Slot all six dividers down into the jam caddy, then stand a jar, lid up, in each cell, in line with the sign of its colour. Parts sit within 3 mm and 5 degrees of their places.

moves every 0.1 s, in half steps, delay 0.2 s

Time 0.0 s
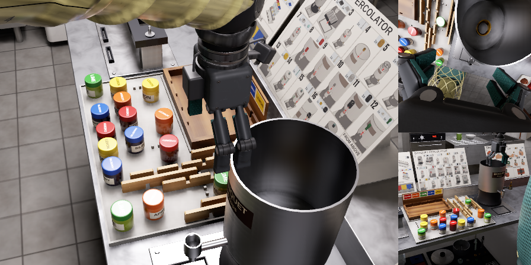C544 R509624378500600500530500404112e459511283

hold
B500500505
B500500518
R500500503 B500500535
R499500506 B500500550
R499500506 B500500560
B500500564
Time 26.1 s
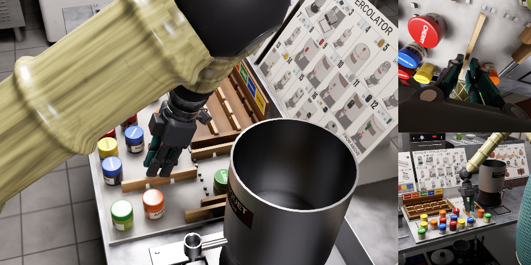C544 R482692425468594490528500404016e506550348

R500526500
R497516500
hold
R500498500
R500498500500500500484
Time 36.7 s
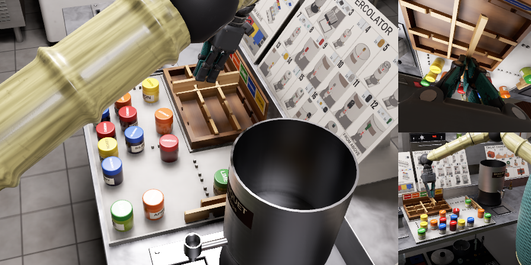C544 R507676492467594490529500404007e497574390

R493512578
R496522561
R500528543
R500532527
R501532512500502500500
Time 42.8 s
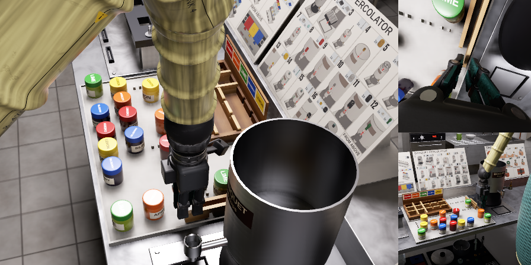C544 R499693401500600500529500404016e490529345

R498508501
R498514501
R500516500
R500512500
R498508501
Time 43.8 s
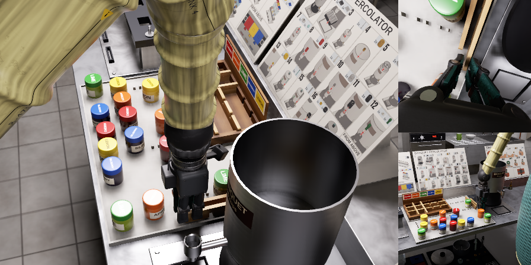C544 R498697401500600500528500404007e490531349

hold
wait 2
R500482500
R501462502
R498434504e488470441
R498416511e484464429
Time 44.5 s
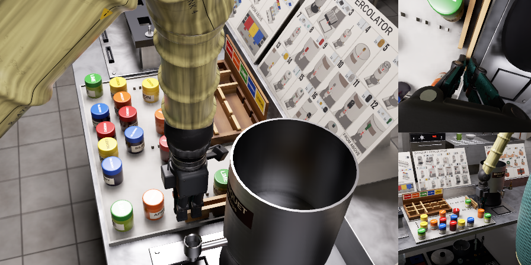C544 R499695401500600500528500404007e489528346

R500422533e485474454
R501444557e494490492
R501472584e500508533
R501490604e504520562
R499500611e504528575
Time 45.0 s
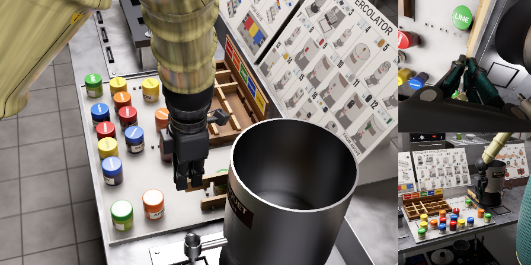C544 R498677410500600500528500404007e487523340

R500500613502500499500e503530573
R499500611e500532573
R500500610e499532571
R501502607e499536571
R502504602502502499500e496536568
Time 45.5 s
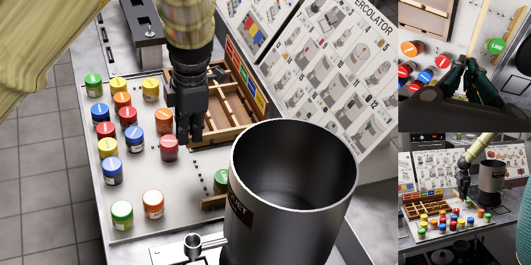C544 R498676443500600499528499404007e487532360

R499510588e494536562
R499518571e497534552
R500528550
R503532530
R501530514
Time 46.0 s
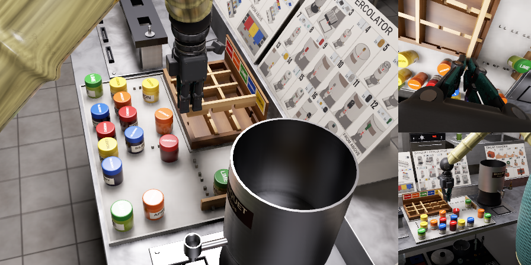C544 R498680464500600499527500404007e487542376

R499526506
R500516500
R500508500
hold
hold
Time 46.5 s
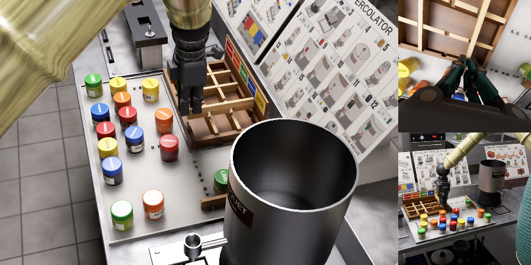C544 R498686467500600500527500404007e487546380

hold
R500502500
R503506500
R501512502
R500520500
R500528500
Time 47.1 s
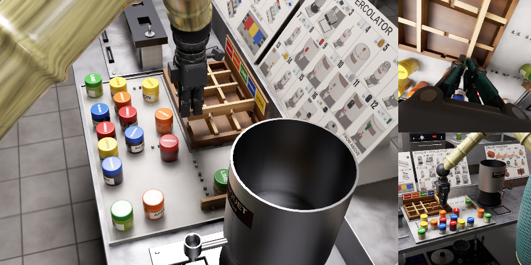C544 R499689468500600500527500404007e487547381

R500530500
R500528500
R500522500e506514505
hold
R500502500
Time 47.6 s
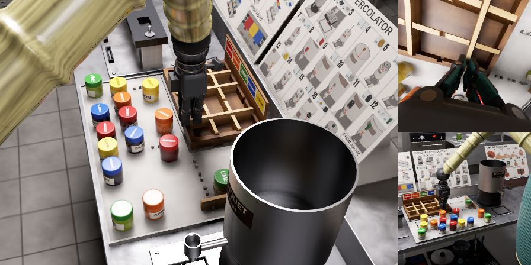C544 R499695468500600500528500404007e488551384

R500502500
hold
R500502500500500500510
R500502500500500500509
hold
hold
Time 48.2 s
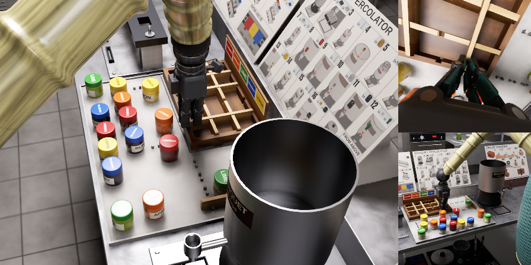C544 R499696467500600500528500404014e489551384

R500498500
R499486498
R502468496
R511448484500500497500
R523438470502500493500
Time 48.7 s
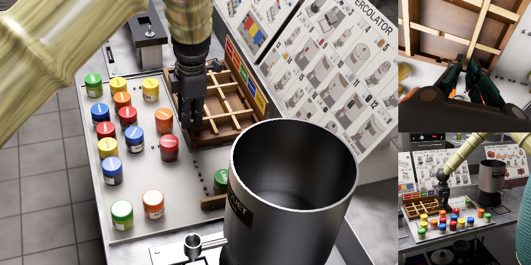C544 R499692467500600500527500404016e488549382

R539452448503500490500e493450450
R554472432503500488500e497456450
R561490421504500485500e495462456
R566498418505500484500
R563500417505500484500
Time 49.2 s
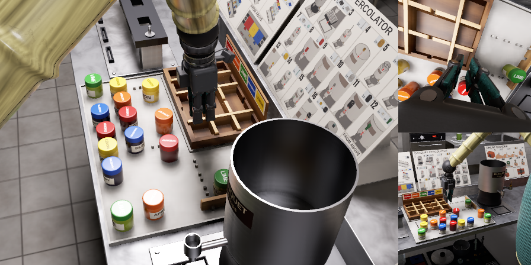C544 R509682454509600503528500404016e486536370

R565498416502500483500e479466476
R565500416502500483500e478470484
R561502421504500485500e476474495
R554508429504500485500e474480509
R546516438502502486500e474492525
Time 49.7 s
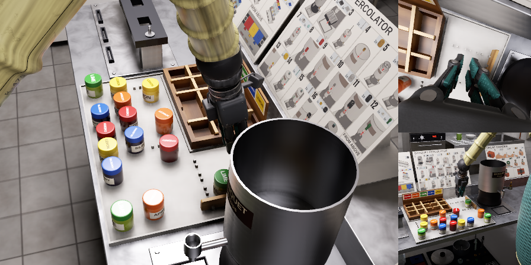C544 R527682431524597507528501404016e481528363

R535526453502502489500e476502541
R524530469e481510547
R514530482499500496500e483514548
R507524492e488514537
R502516496
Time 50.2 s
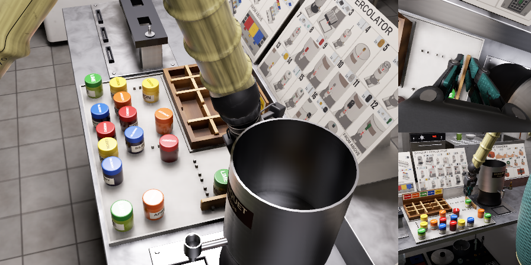C544 R538689418533594510528500404016e477529372

R500508500
hold
hold
hold
R501508502
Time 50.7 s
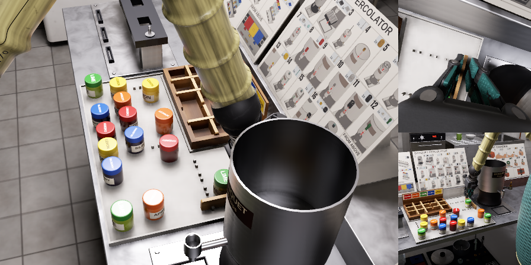C544 R538692417533594509527500404016e476531375

R503518500
R503524500
R500526500
R499516498
R498504501
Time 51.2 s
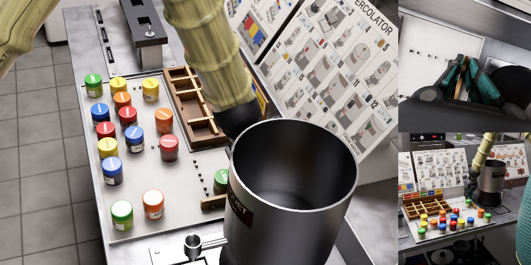C544 R538696418533594509527500404016e476534380

hold
R500500500500500500484
hold
hold
hold
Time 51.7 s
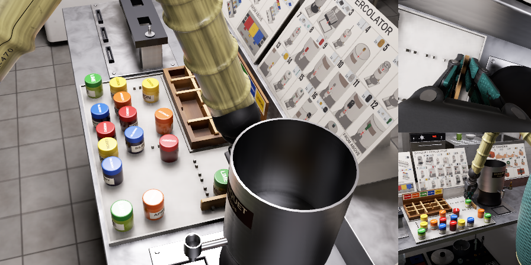C544 R538697418533594509527500404009e476535381

hold
hold
R497484500
R497464500
R500436500
R500418500e513450405
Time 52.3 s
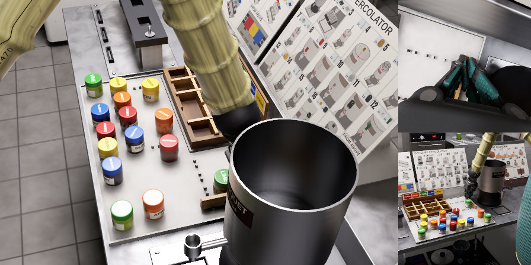C544 R538694418533594509527500404007e475532378

R498422501
R496440508
R490466527
R482488549
R474498572e494512535
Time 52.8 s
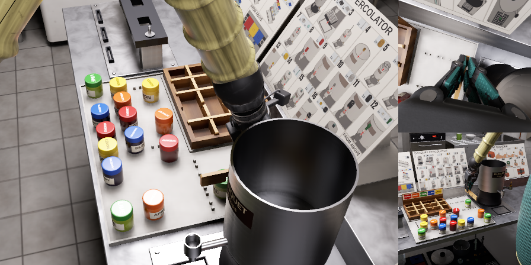C544 R537676420533594509527500404007e476522361

R469500591
R470500600
R476500604
R478500604e499530546
R481500604
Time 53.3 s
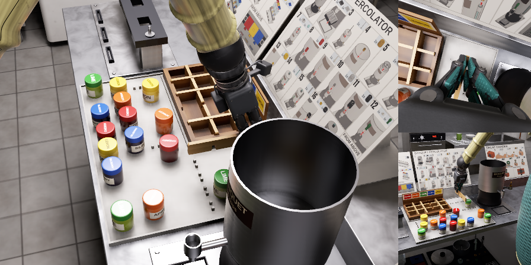C544 R530676444533594509527499404007e473527374

R486500604
R487498605
R491500604e505544546
R497504595
R502512579
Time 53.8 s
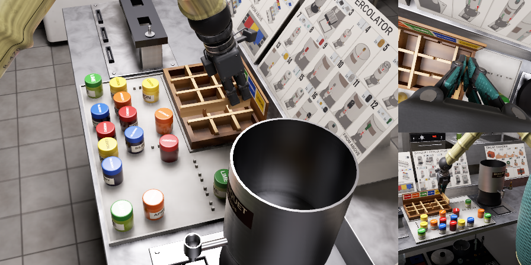C544 R525676473533594509527499404007e474538387

R499518566
R501526547
R500532527
R501530512
R501524504
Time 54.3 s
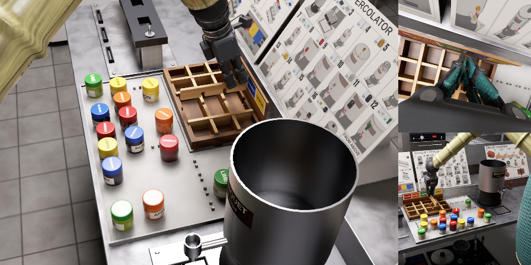C544 R526683489533594509527500404007e474550398

R501514502
R500508500
hold
hold
hold
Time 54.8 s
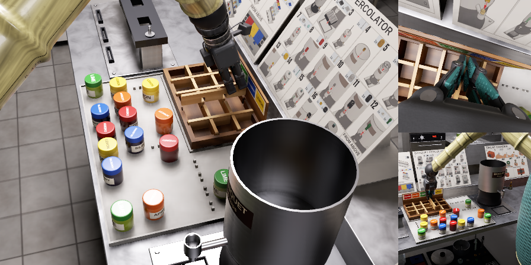C544 R526686490533594509527500404007e474552400

R500502500
R501506502
R501512502500498500500e510510500
R501520502
R500528500
R500532500
R499528498
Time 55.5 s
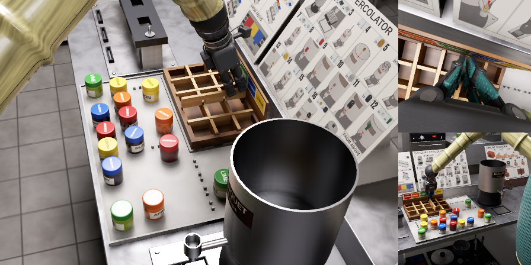C544 R526690490533594510528500404007e476555401

R499522498
R500510500
hold
hold
R499502498500500500510
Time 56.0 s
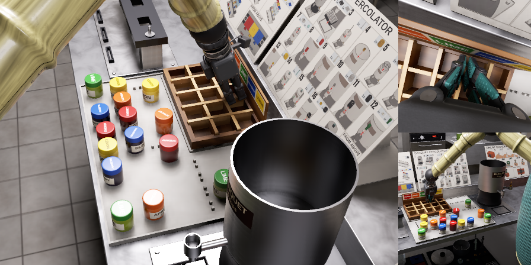C544 R526695490533594510528500404007e475558403

R499502498500500500509
hold
hold
R498494501
R498480501
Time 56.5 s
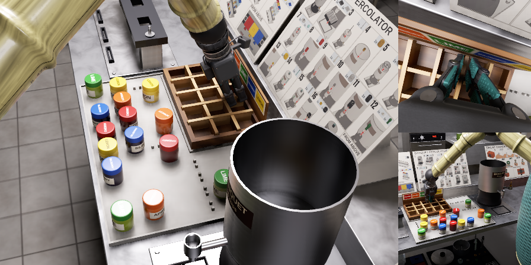C544 R526696490533594510528500404016e475558403

R498460497
R495440494501500502500e504464469
R485442484499500506538
R471462469498500507500
R455482451496500511500
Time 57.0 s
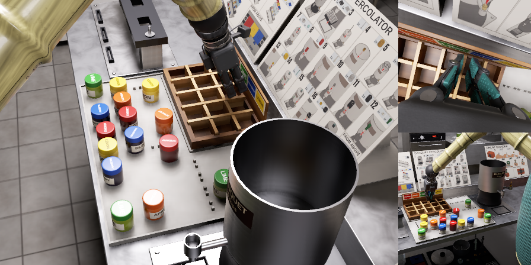C544 R524684487531595509528500404024e475550397

R440492437495500514500e511462454
R432498426495500516500
R431502422494500519500
R431500425494502519500
R429500426494500519500e522474446
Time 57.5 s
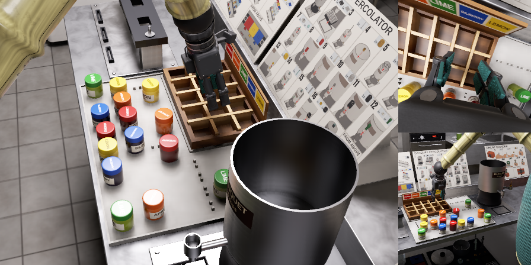C544 R507682469518598506528500404054e476539386

R433502428493500518500e525482446
R439506429493500518500e524488452
R444512439495500516500e521494462
R455516454497500512500e518500474
R469518466496500508500e515506486
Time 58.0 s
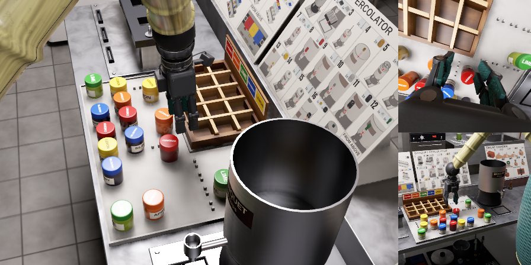C544 R492683452505600502528501404054e481533373

R482518479496500505500
R489516488498500504500
R495510496
R499504498
hold
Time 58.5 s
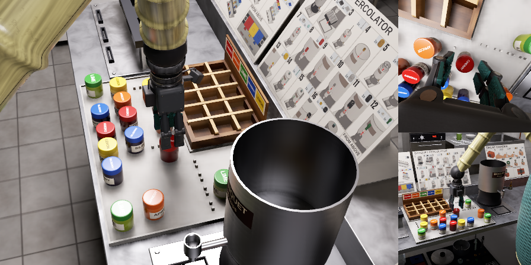C544 R487688447500600500528500404054e483535372

hold
hold
R500512500
R499524498
R499532498
R499532498
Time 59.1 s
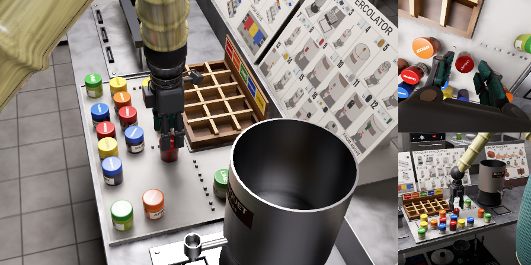C544 R487689446500600500528500404054e483536373

R497520500
R500506500
hold
R500500500500500500480
hold
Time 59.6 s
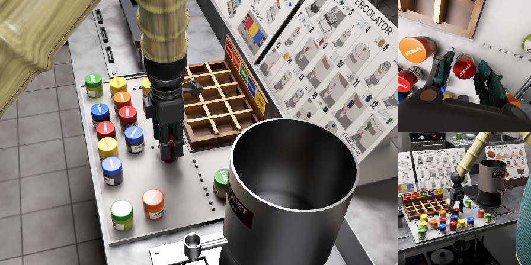C544 R487695446500600500528500404054e483538376

hold
hold
hold
hold
R499484498500500500490
R500466500
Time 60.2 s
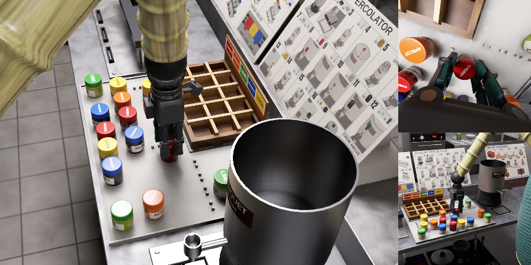C544 R487695446500600500528500404041e483538376

R501440504e501472462
R504422515
R513422533
R520438553
R529464576e509520516
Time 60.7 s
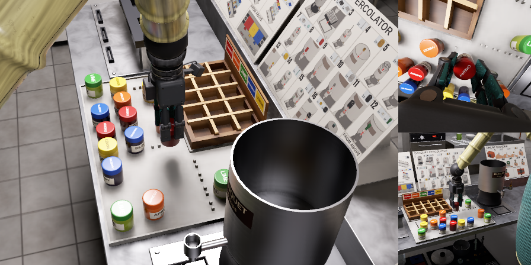C544 R488677451500600500528500404041e482532368

R535486589e515540536
R540498595e513548550
R538500597e508550554
R537500595e504552555
R537500595e502556556
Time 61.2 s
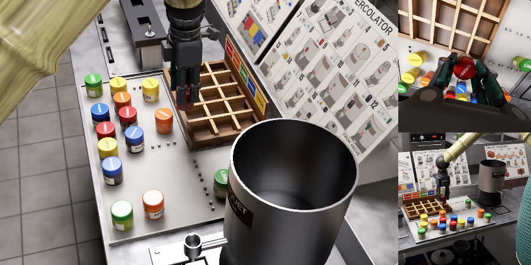C544 R497674473500600499528499404041e485542378

R538500597e499560558
R539500598e496564561
R538500597e493568563
R537502595e488572564
R536504591e485578564
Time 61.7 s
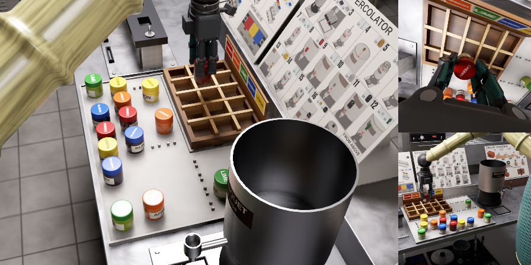C544 R509674502499600499528500404041e485560395

R532506586e481582562
R527512572
R522520556
R516526538
R510532523
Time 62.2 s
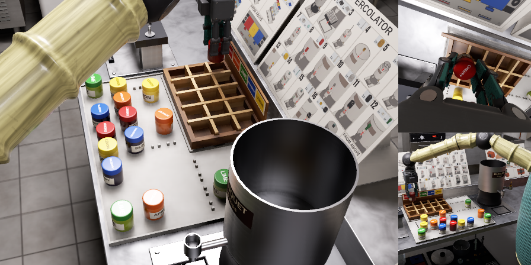C544 R516677520499600500528500404041e481582411

R504530512
R501522504
R500514500
R500508500
hold
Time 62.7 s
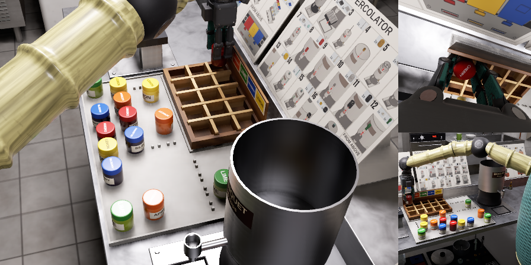C544 R517683524500600500528500404041e479590415

hold
hold
R497504500
R496512501
R498524501
R500530500
